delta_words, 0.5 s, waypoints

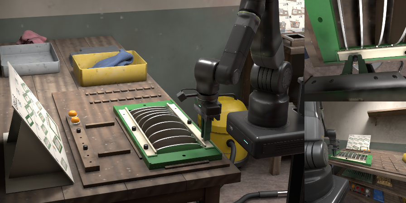R 178 710 1516, 0 100 0, -29 0 96, 13. Base. Camera 1625, 0 36 93, 100 0 0

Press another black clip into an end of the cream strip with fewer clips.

R right 1 down 15 away 1 tipaway 0 close 13 B501500500
